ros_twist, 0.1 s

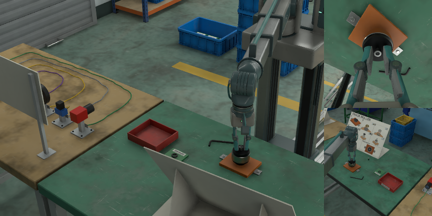R 810 294 84, 0 0 -100, 64 -77 0, 18. Base. Camera 1977 998 1077, -63 -56 -53, -64 76 -4

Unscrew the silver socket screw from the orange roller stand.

twist: {linear: {x: 0.000, y: 0.000, z: 0.000}, angular: {x: 0.00, y: 0.00, z: 0.00}}
gripper: {position: 0.006}
cmd_vel: {linear: {x: 0.000, y: 0.000}, angular: {z: 0.00}}
